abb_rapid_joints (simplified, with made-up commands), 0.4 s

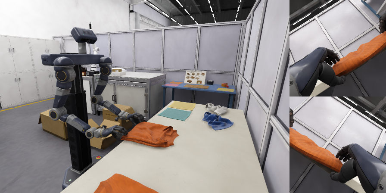R joints -25 -15 14 78 -4 34 7, 491 -125 812, 84 21 -50, 48 13 87, 48, tips 15 15 124, 21 78 125, 4 78 125, -12 80 122, -26 83 111. L joints 33 -17 -26 78 140 -40 -151, 485 106 811, 83 -24 -50, -48 13 -87, 50, tips 15 -14 124, 21 -79 125, 4 -79 126, -13 -79 121, -27 -82 109. Torso joints 599. Base. Camera 1048 -919 1346, -43 86 -25, 89 45 1
T_ROB_R: MoveAbsJ [-24.7,-14.6,13.6,77.5,-3.9,34.1,6.7], v10, fine, tool0;
T_ROB_R: g_MoveTo 48.4;
T_ROB_R: Set_thumb [15.0,14.6,124.2];
T_ROB_R: Set_index [20.8,77.7,125.2];
T_ROB_R: Set_middle [3.9,78.4,125.2];
T_ROB_R: Set_ring [-12.3,79.6,121.6];
T_ROB_R: Set_little [-26.5,82.6,110.9];
T_ROB_L: MoveAbsJ [32.8,-17.0,-25.5,77.6,139.5,-39.8,-151.2], v10, fine, tool0;
T_ROB_L: g_MoveTo 49.9;
T_ROB_L: Set_thumb [15.1,-13.7,124.3];
T_ROB_L: Set_index [20.7,-78.5,125.3];
T_ROB_L: Set_middle [3.6,-78.6,125.6];
T_ROB_L: Set_ring [-12.6,-79.1,121.5];
T_ROB_L: Set_little [-27.4,-82.4,109.4];
Set_torso [599.4];
Set_base [0.0,0.0,0.0];

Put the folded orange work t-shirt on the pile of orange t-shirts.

T_ROB_R: g_MoveTo 35.1;
T_ROB_R: Set_thumb [15.1,21.0,124.2];
T_ROB_R: Set_index [20.7,69.5,125.2];
T_ROB_R: Set_middle [3.9,70.2,125.2];
T_ROB_R: Set_ring [-12.2,71.5,121.6];
T_ROB_R: Set_little [-27.5,90.7,108.9];
T_ROB_L: g_MoveTo 35.7;
T_ROB_L: Set_thumb [15.1,-20.1,124.3];
T_ROB_L: Set_index [20.7,-70.4,125.3];
T_ROB_L: Set_middle [3.7,-68.6,125.6];
T_ROB_L: Set_ring [-12.6,-71.0,121.5];
T_ROB_L: Set_little [-27.3,-73.7,109.2];
Set_base [0.1,0.0,0.0];
